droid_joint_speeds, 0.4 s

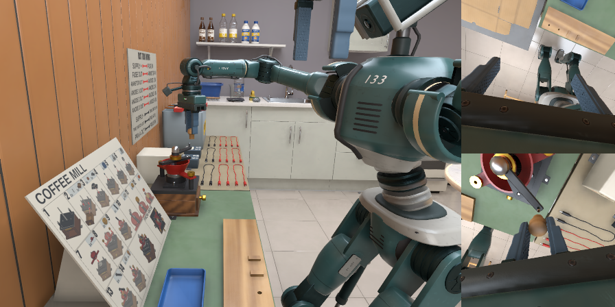R joints 113 61 -111 86 -79 90 -6, 488 -393 1012, 0 0 -100, 49 -87 0, 26. L joints 146 52 -105 100 -51 113 -129, 350 261 1249, 0 0 -100, 0 -100 0, 110. Torso joints 384. Base. Camera 541 684 1224, -17 -95 -26, -99 17 3

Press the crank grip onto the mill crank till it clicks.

[-0.01, 0.00, 0.00, -0.02, 0.00, 0.00, -0.02, 1.00, 0.00, 0.00, 0.00, 0.00, 0.00, 0.00, 0.00, 0.00, 0.000, 0.000, 0.000, 0.000]
